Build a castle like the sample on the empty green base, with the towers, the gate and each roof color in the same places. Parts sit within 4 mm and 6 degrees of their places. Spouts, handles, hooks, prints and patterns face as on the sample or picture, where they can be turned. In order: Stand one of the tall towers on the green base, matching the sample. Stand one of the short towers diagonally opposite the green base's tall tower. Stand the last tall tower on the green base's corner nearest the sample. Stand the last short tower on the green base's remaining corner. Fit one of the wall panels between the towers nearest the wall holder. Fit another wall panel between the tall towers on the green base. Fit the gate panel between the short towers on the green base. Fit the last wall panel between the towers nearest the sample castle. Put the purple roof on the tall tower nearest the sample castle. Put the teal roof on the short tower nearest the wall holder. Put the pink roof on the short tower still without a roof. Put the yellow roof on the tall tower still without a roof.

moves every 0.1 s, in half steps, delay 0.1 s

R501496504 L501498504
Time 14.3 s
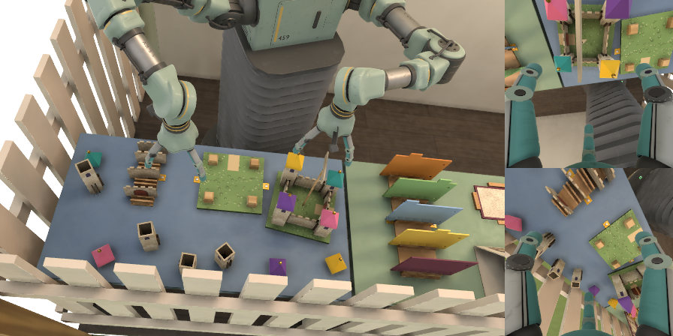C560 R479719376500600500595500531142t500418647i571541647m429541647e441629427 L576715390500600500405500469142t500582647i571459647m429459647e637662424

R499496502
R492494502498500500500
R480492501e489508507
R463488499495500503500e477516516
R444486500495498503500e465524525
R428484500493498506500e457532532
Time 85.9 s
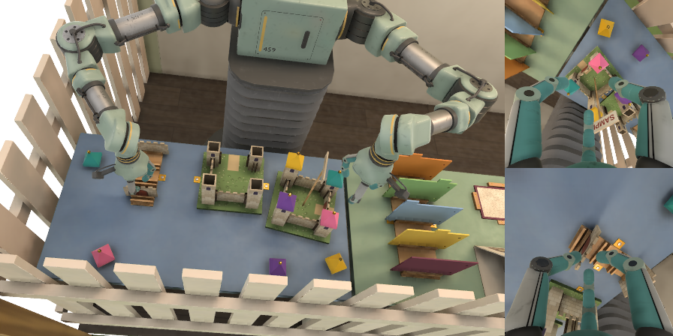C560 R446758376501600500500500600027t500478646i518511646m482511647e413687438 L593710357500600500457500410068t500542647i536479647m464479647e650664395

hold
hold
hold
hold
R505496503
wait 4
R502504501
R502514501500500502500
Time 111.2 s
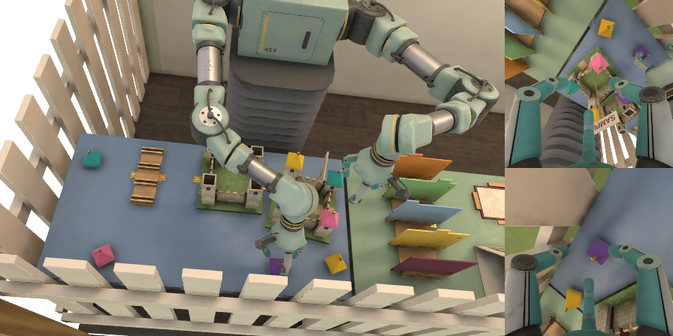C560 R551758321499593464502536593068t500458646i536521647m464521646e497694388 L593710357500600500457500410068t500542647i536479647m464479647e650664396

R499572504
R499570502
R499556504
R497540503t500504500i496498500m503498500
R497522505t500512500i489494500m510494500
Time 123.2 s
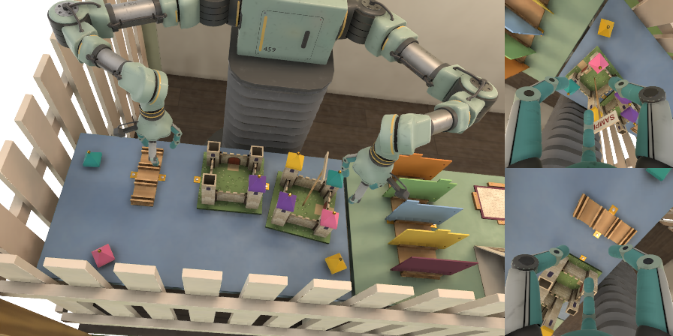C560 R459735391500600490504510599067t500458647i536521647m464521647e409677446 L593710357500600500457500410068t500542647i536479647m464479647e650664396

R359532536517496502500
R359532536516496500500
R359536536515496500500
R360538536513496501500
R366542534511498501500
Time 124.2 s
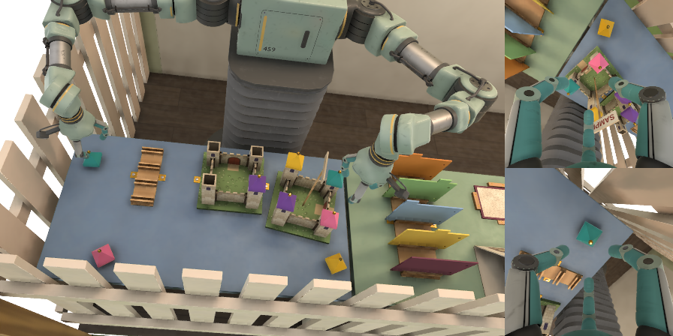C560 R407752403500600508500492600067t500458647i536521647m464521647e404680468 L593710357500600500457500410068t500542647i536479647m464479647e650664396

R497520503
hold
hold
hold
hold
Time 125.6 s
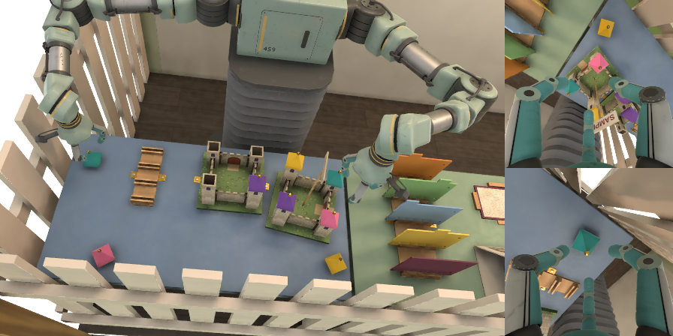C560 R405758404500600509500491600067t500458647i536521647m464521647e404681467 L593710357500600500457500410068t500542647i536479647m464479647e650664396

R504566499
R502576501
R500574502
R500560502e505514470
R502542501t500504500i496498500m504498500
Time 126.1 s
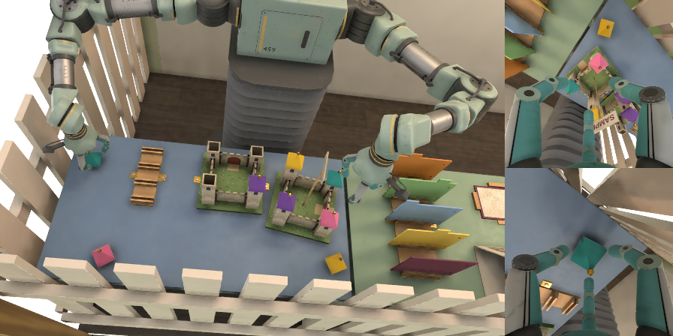C560 R405771403500600509499491600067t500458647i536521647m464521647e404684464 L593710357500600500457500410068t500542647i536479647m464479647e650664396

R502524501t500512500i489494500m511494500
R502512501t500512500m511494500
Rt500505500i496497500m504498500
Rt500499499i496498498m504498498
Rt500500498i494497497m506497497
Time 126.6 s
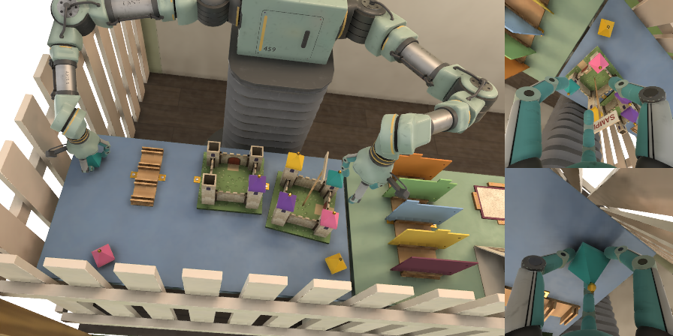C560 R405776403500600508499492600052t500468647i531517647m470517648e405685462 L593710357500600500457500410068t500542647i536479647m464479647e650664396

Ri494498498
Ri495498499
R502496501t500501500
R502486501
R502472501m505498499
R509452502
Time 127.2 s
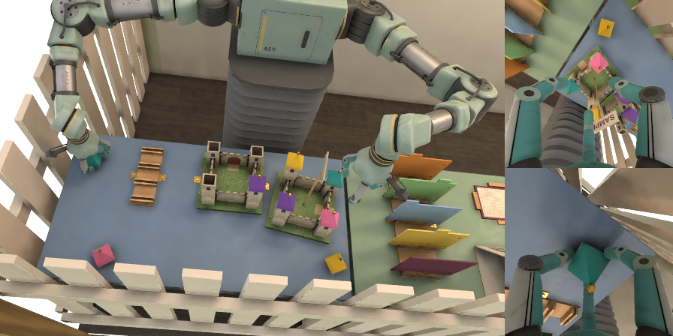C560 R405776403500600508499492600052t500467646i531517646m470516646e405685462 L593710357500600500457500410068t500542647i536479647m464479647e650664395

R521438503
R551434506
R584440507500502500500
R616448510
R634452509
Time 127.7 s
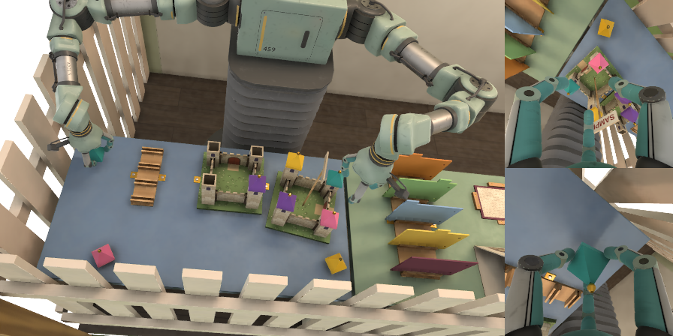C560 R411766404500600508499492600052t500467646i531517646m470516646e404682465 L593710357500600500457500410068t500542647i536479647m464479647e650664396

R645456508500502500500
R647456510500504500500
R649458509e511498439
R647458510502504500500e516496426
R649458509
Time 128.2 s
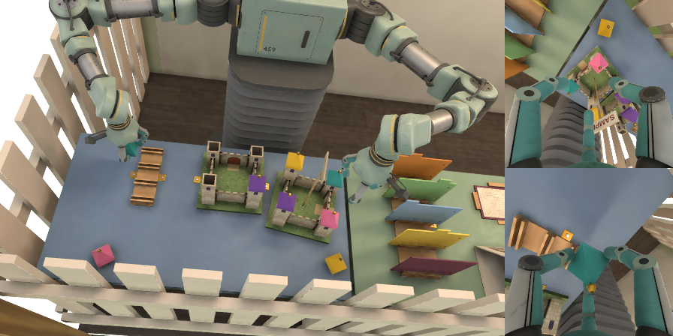C560 R439757405500600508501492600052t500467646i531517646m470516646e405682460 L593710357500600500457500410068t500542647i536479647m464479647e650664395

R647458510502504500500
R649460509
R647460510500504498500
R649460509
R647462510500504498500m505499499e574502370
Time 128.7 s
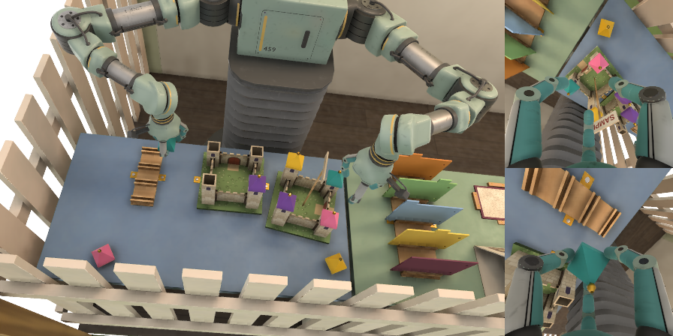C560 R468750407500600508503492600052t500467646i531517646m470516646e411682441 L593710357500600500457500410068t500542647i536479647m464479647e650663395

R641466509
R631472510
R605488508
R576504507i494499499
R543518506
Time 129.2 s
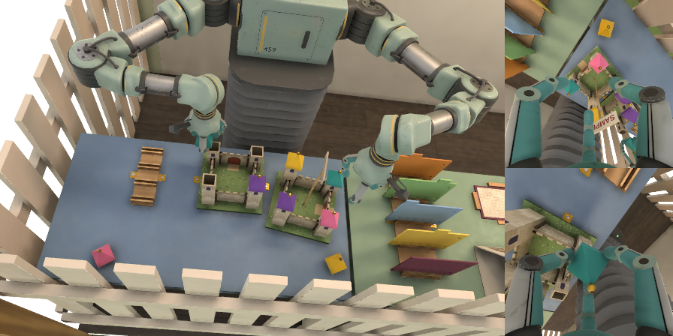C560 R496744408500600508505492600052t500467646i531517646m470516646e427683417 L593710357500600500457500410068t500542647i536479647m464479647e650664395

R517522504
R505518503m506499499
hold
hold
hold
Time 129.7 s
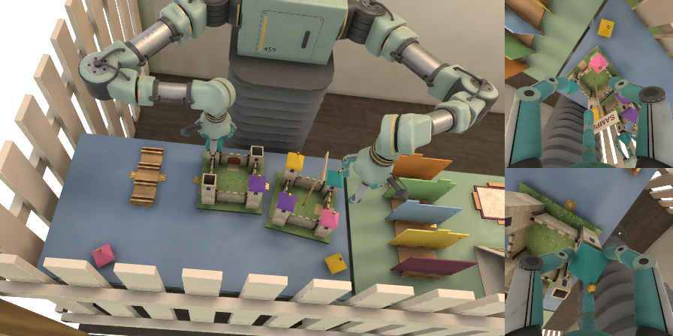C560 R501747408500600508505492600052t500467646i531517646m470516646e431686412 L593710357500600500457500410068t500542647i536479647m464479647e650664396

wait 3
R499498502
hold
R499498502
hold
hold
R499502502500500502500
R499504502502500501500
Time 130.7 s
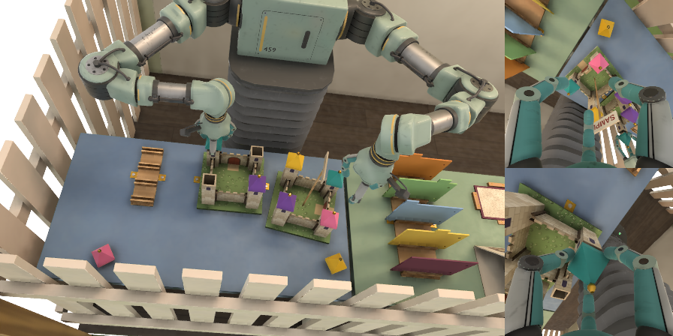C560 R501748408501600508505492600052t500467646i531517646m470517646e431686412 L593710357500600500457500410068t500542647i536479647m464479647e650664396

R499510502
R499514502
R499518502
R499520502
R500518502
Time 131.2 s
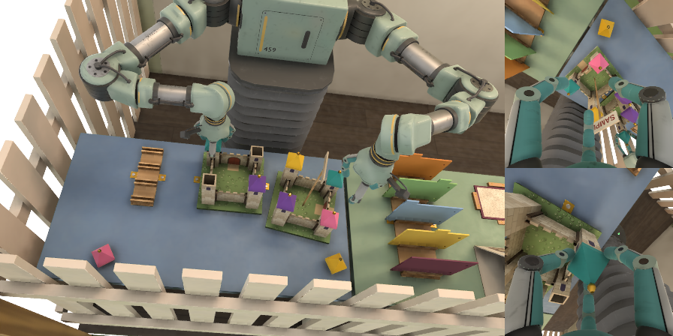C560 R500751409500600510505491599052t500467646i531517646m470517646e431688413 L593710357500600500457500410068t500542647i536479647m464479647e650664396

R500516502
hold
Ri494498498
hold
hold
R500498502i497499500m503499500
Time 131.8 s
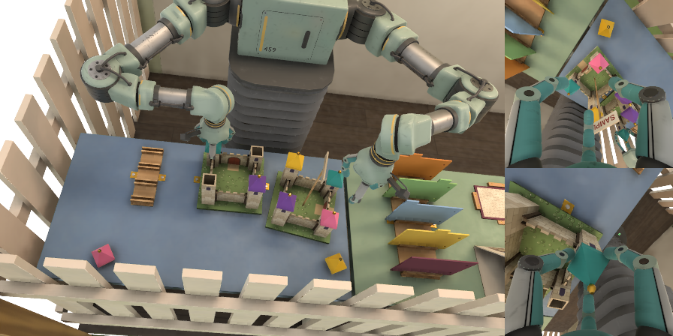C560 R500753408500600509505491599053t500467646i531517647m469517646e431689413 L593710357500600500457500410068t500542647i536479647m464479647e650664396

Rt500500501i500500501m501500500
Rt500498500i501501500m499501500
Rt500497500i502501500m498502500
Rt500496500i503502500m497502500
R500496502t500494500i504503500m495503500
R500486502t500495500m496502500
R500472502t500496500m498502500
R499444502i501501500
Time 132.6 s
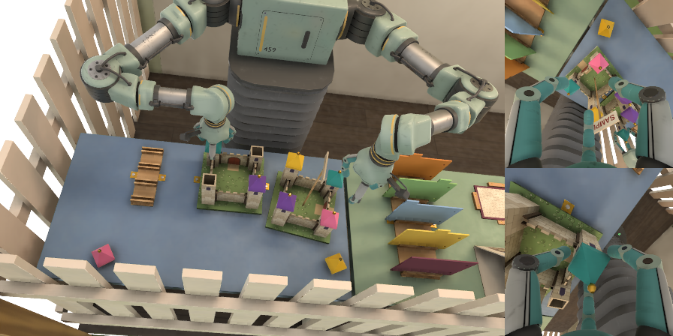C560 R500752408500600509505491599065t500460646i535520646m464520646e431689413 L593710357500600500457500410068t500542647i536479647m464479647e650664396

R495416497499502502500
R486396485497506505500
R472392470495512505500t500499500i501501500m499501500
R451418446494520508500
R434450426492526510500
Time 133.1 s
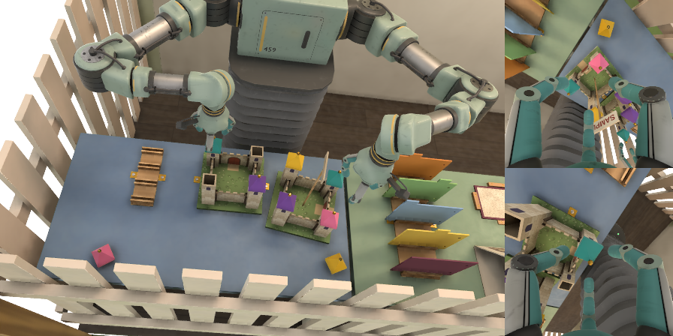C560 R498736405498600507509493599067t500459646i536521646m464521646e430679413 L593710357500600500457500410068t500542647i536479647m464479647e650664396

R417486410491532513500
R409508402489536513500
R406522398485538514500
R406526398483540515500
R406528398483540515500
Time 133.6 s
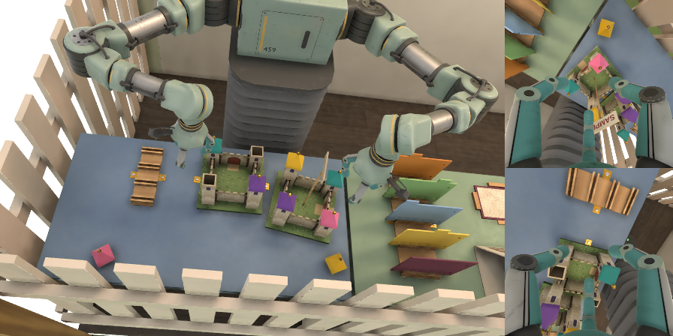C560 R481734386491600502532501595068t500458646i537521646m464521646e425674419 L593710357500600500457500410068t500542647i536479647m464479647e650664396

R406526398483540513500
R406528398481540513500
R407526396480538511500
R407526396478538512500
R407526396478538510500
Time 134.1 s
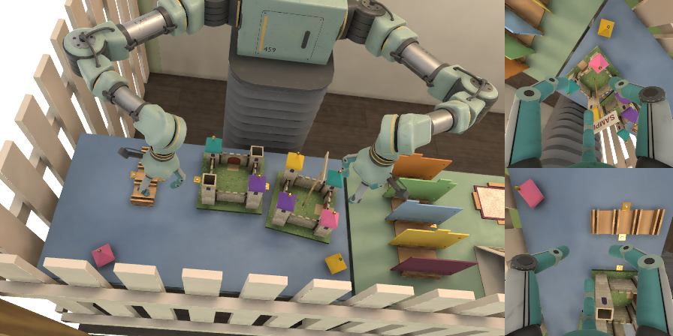C560 R462740365482598494556515582068t500458646i537521646m464521646e423676420 L593710357500600500457500410068t500542647i536479647m464479647e650664396

R408528398478540510500
R408528398478538510500
R408526398477536508500
R408526398479532507500
R413526401481528505500
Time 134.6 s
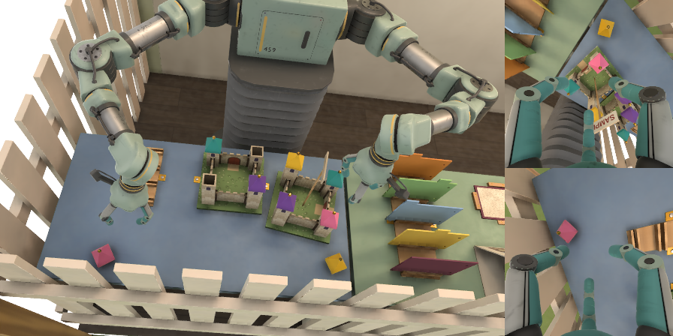C560 R442746344474595486573529561068t500458646i537521646m464521646e427681416 L593710357500600500457500410068t500542647i536479647m464479647e650664396

R420528407484522504500
R436532426488514503500
R453536446492508502500
R476536469
R490528486
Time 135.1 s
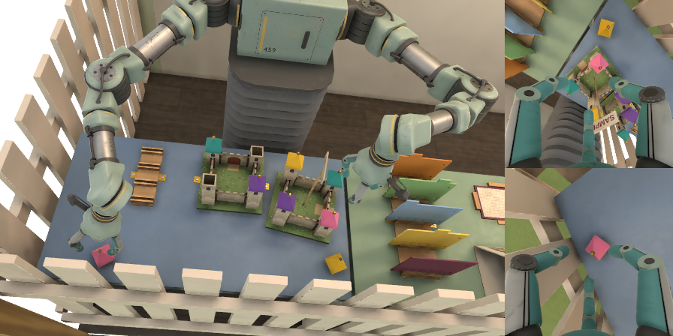C560 R428753327470594482580535549068t500458646i537521646m464521646e435687408 L593710357500600500457500410068t500542647i536479647m464479647e650664396

R500518498
R502506501
hold
hold
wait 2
R503496503
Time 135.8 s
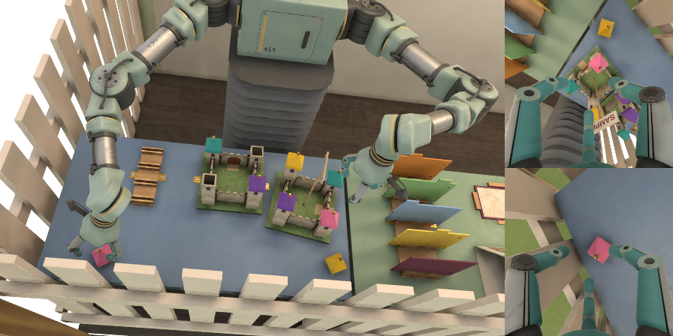C560 R427756326469593481580536549068t500458646i537521646m464521646e438690407 L593710357500600500457500410068t500542647i536479647m464479647e650663396

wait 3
R501506506
R501520506
R501544506500502500500
R501562504
R501572504
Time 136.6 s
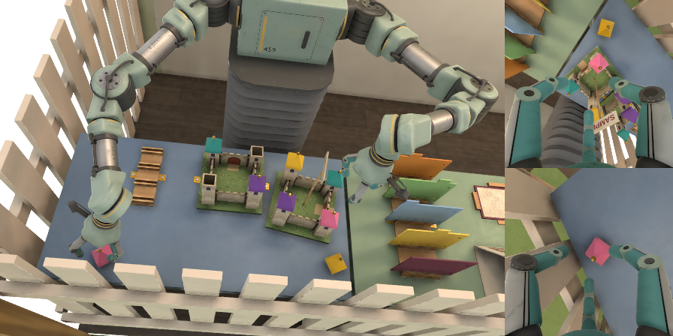C560 R427760326469593481580536548068t500458646i537521646m464521646e438691407 L593710357500600500457500410068t500542647i536479647m464479647e650664396

R501572504
R503558503
R501540504t500503500i497498500m503498500
R503522503t500511500i490494500m510494500
R503512503i490494500m510494500
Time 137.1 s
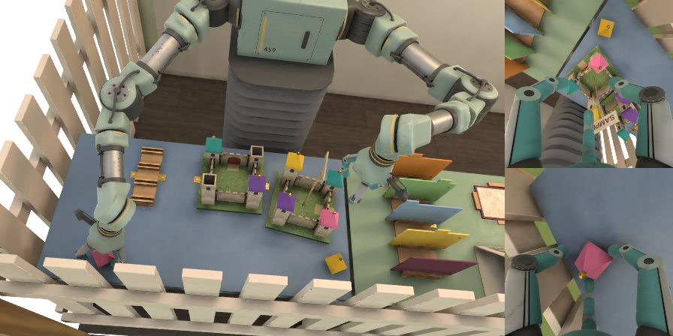C560 R427773326469593482580536548065t500460646i535520646m465520646e442699406 L593710357500600500457500410068t500542647i536479647m464479647e650664396

Rt500511500i490494500m510494500
Rt500499500i498500499m502499499
Rt500498499i495499498m505499498
Rt500498499m505499498
hold
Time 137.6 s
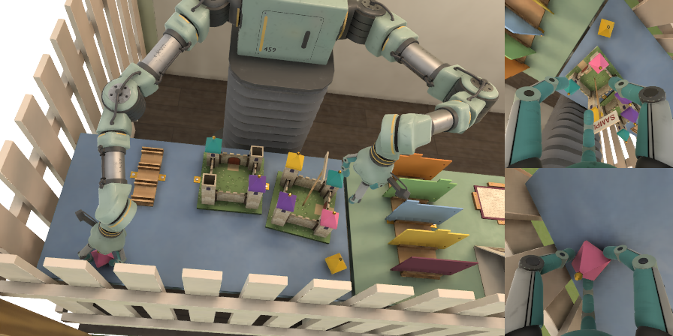C560 R427774326469593482580536548051t500468645i531515646m470516646e443700406 L593710357500600500457500410068t500542647i536479647m464479647e650663396

R499494504
R499486504
R499470504
R503444503
R505420505500498502500
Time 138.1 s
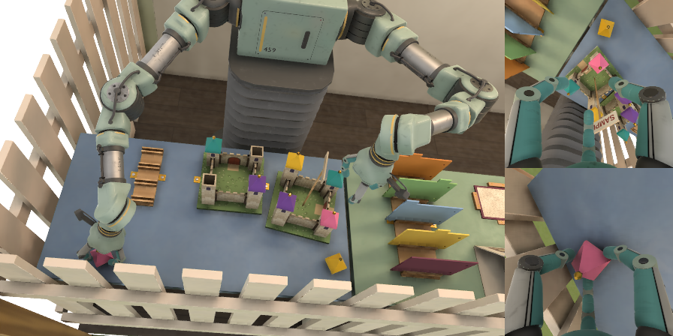C560 R427773326469593482580536548050t500468645i531515646m470515646e442699406 L593710357500600500457500410068t500542647i536479647m464479647e650664396

R511398510502494501500
R519386516504488501500
R531384525508480498500
R546392536510472498500
R562406548514464497500
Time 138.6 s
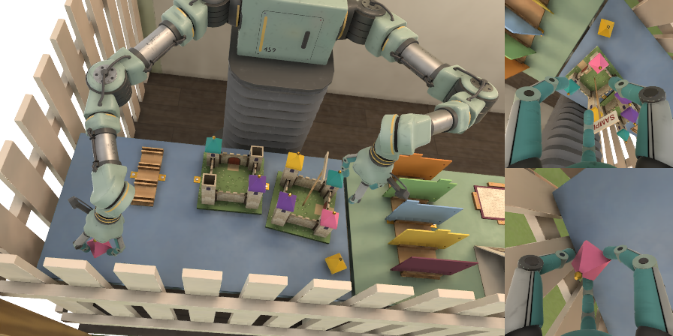C560 R430753328471594482576535554050t500468645i531515646m470515646e436688408 L593710357500600500457500410068t500542647i536479647m464479647e650663396

R575420557516454496500
R585436565519444493500
R590450570521436493500
R595464573520430491500
R595474575518428491500
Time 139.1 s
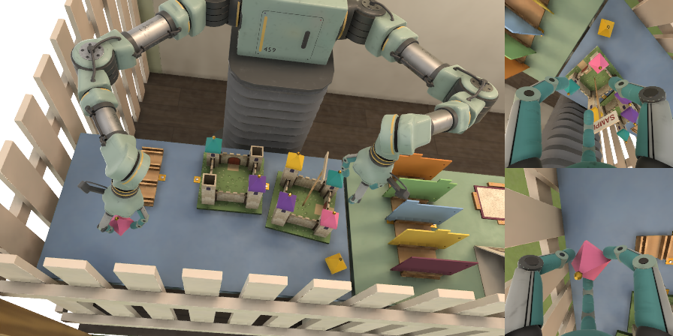C560 R445739340480597484553525581050t500468645i531515646m470515646e429678414 L593710357500600500457500410068t500542647i536479647m464479647e650664396

R597480574516426490500
R598484576514426490500
R599486574512424491500
R599488574510424489500
R597488574508424490500
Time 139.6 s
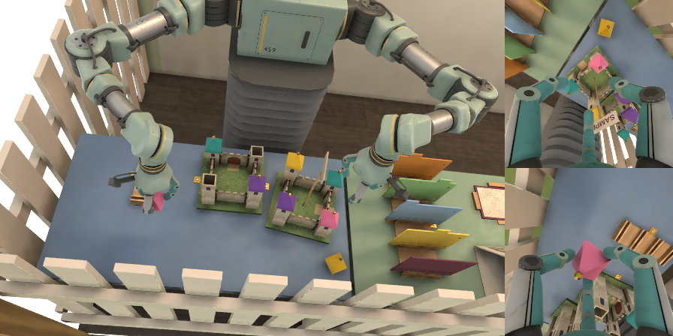C560 R465736355493599487507514599050t500468645i531515646m470515646e425674418 L593710357500600500457500410068t500542647i536479647m464479647e650664396

R598488576507424488500
R598488576505424486500
R600490576503424487500
R598490576498424486500
R599490574497424486500e511500487
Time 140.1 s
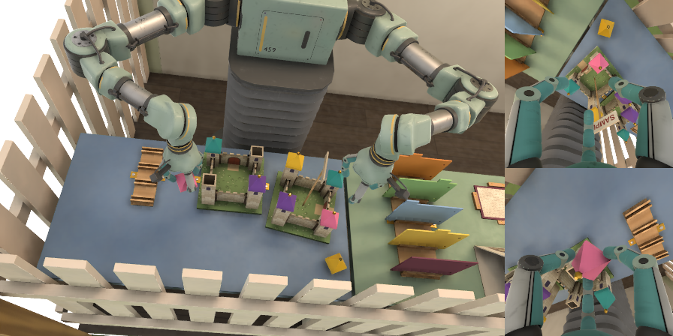C560 R485734369508599491457512589050t500468645i531515646m470515646e425674419 L593710357500600500457500410068t500542647i536479647m464479647e650664396

R597488574494424485500
R597488574494424485500
R598490576492424484500
R598490576490426484500
R598494576488432485500
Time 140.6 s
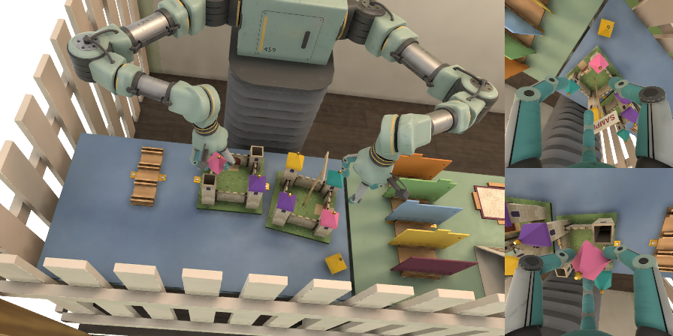C560 R505732384522597494419521555050t500468645i531515646m470515646e427674416 L593710357500600500457500410068t500542647i536479647m464479647e650664396

R597496574488438485500
R599504574488446486500
R599510574489454488500
R594526571491464490500
R583540566492472492500
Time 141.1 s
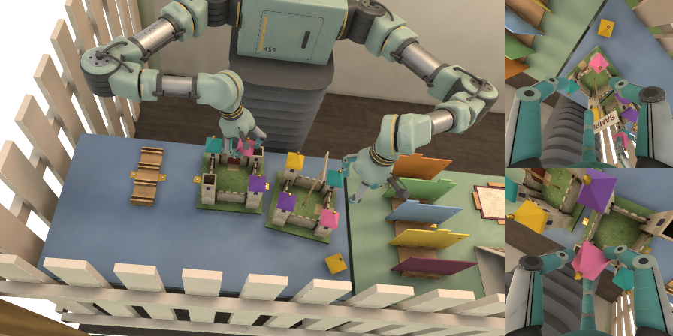C560 R525733399532595497407532516050t500468645i531515646m470515646e435677408 L593710357500600500457500410068t500542647i536479647m464479647e650664396

R560556549495482495500
R537562532497490497500
R517554516
R506540507
R500522502
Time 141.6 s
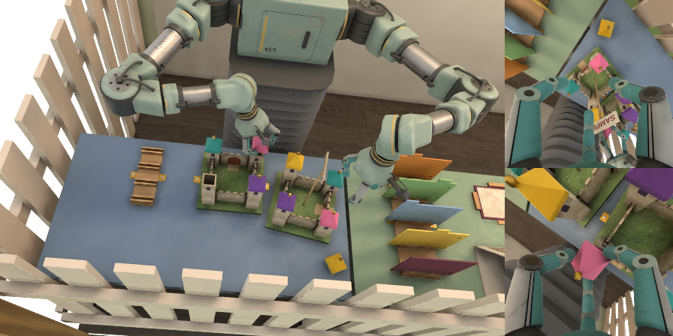C560 R535744406535594498407535506050t500468645i531515646m470515646e445686401 L593710357500600500457500410068t500542647i536479647m464479647e650664396

hold
hold
hold
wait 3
R497498503
hold
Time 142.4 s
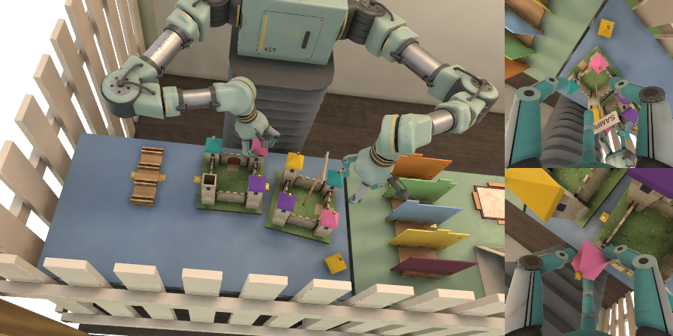C560 R535746406535593498407535506050t500468645i531515646m470515646e445689402 L593710357500600500457500410068t500542647i536479647m464479647e650664396

hold
hold
R500498502
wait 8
R495500503500498498500
R491504504
R491510504
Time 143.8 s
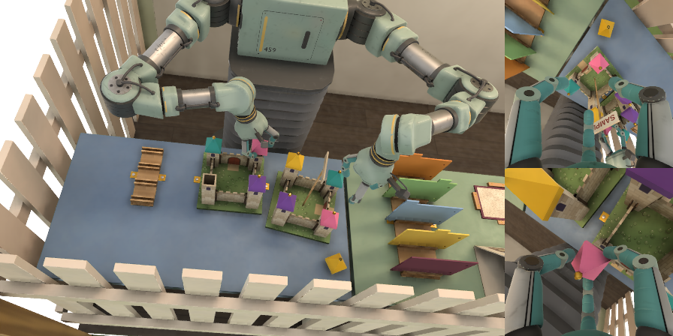C560 R535746406536593498407536505050t500468645i531515646m470515646e445689402 L593710357500600500457500410068t500542647i536479647m464479647e650664396

R495514503t500499500i496500499m504500499
R499518502498500499500t500500501i495499499m505499499
R500522502
R500520502t500501500
R499516504500500500500
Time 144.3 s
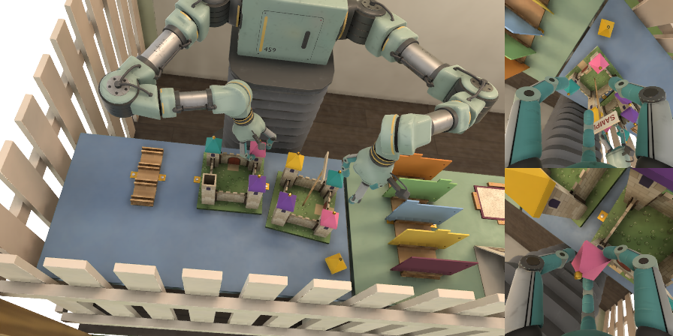C560 R534750407537593497407537505051t500468646i531515646m470515646e443691403 L593710357500600500457500410068t500542647i536479647m464479647e650664396

R499508502
hold
hold
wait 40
R500498502 L501504496499504502500
Rt500498500i496501499m503501499 L502514485497510503500
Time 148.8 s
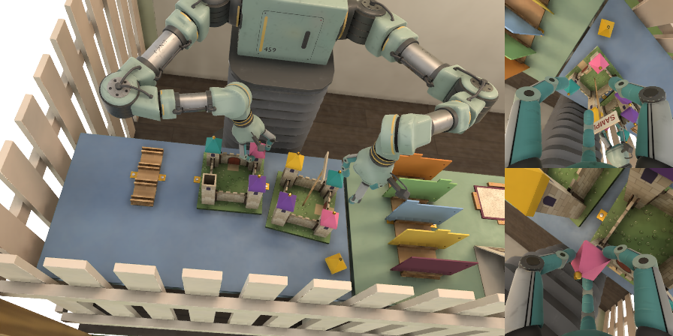C560 R534751407537593498407537505050t500469645i531515646m470515646e443693404 L593710357500600500457500410068t500542647i536479647m464479647e650664396

Rt500494501i500503500m499503500 L504532468496522507500
Rt500491501i504505501m495506501 L504548451494532510500
R500498502t500492501i505506501m494506501 L505568433493542512500
R500496502i505505501 L508580419491546515500
R500486502i503502500 L509590413487550514500
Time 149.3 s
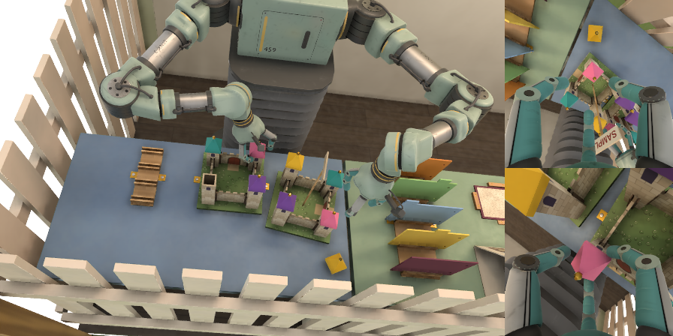C560 R534751407537593498407537505064t500460647i535520647m465520647e443693404 L594719348494600498441495419068t500542647i536479647m464479647e650668395

R499474502 L509594413485550514500
R491448498e492456500 L508600417485550514500
R480426493500502502500 L507602424485548512500
R454410481503508505500 L507604438484544510500
R430404470506514509500 L505600453484540510500
